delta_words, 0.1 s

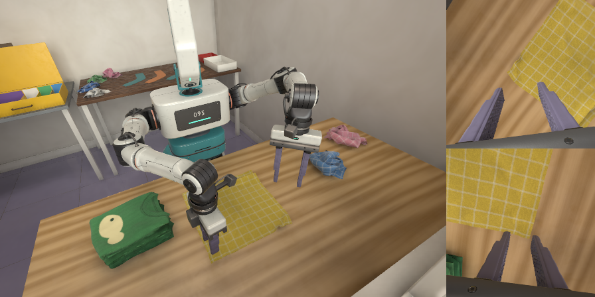R -70 582 346, 0 100 0, 50 0 -86, 36. L 171 482 486, -6 99 -13, -94 -1 35, 58. Base. Camera 1450, -3 59 81, 100 6 0

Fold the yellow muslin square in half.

R left 3 up 2 away 3 cw 3 L left 4 up 17 away 13 tipaway 5 ccw 1 tipright 2 B500500500
